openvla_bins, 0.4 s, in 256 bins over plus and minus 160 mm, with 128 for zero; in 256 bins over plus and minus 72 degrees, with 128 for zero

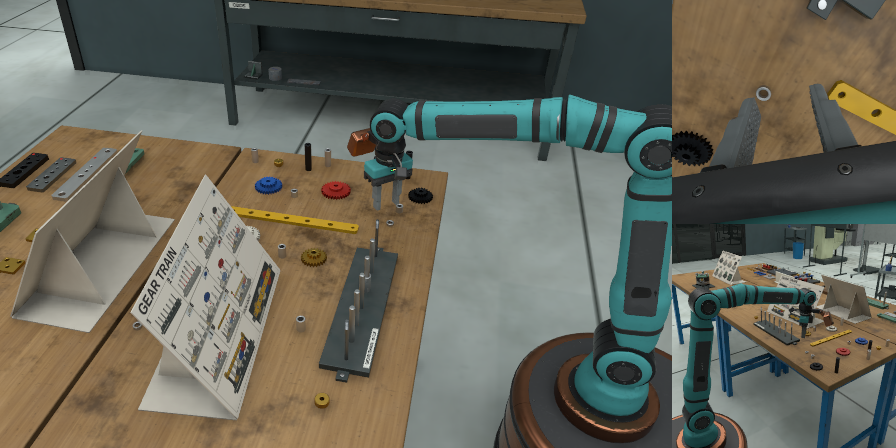R 126 -56 1519, 0 81 59, -89 27 -37, 44. Base. Camera 1818, 0 -80 -60

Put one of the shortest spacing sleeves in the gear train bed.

137 136 158 128 128 129 102 128 128 128
